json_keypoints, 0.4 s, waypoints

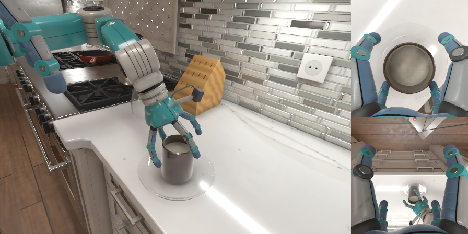R 353 38 1226, 0 0 -100, 0 100 0, 126, tips 0 -73 123, 72 0 123, 0 72 123, -72 0 123. L 535 264 1005, 44 -3 -90, 59 -75 32, 114, tips 0 64 123, 64 0 123, 0 -64 123, -64 0 123. Camera 545 -127 1287, -5 88 -46, 100 8 5
{"right": {"points": [353.0, 38.1, 1345.8, 352.7, -35.0, 1225.8, 352.7, 111.1, 1225.8], "thumb": [0.0, -72.5, 123.2], "index": [72.4, 0.0, 123.3], "middle": [0.0, 72.4, 123.3], "ring": [-72.4, 0.0, 123.3]}, "left": {"points": [482.2, 267.9, 1112.1, 574.8, 213.9, 1025.9, 496.1, 314.3, 983.4], "thumb": [0.0, 64.0, 123.3], "index": [64.1, 0.0, 123.2], "middle": [0.0, -63.8, 123.2], "ring": [-63.8, 0.0, 123.1]}}

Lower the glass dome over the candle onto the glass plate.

{"right": {"points": [352.6, 38.3, 1345.9, 352.5, -34.8, 1225.9, 352.5, 111.3, 1225.9]}, "left": {"points": [481.7, 268.6, 1201.9, 569.8, 220.4, 1113.7, 500.9, 308.2, 1075.7], "thumb": [0.0, 53.8, 124.3], "index": [49.9, 0.0, 125.2], "middle": [0.0, -48.7, 125.2], "ring": [-48.7, 0.0, 125.1]}}
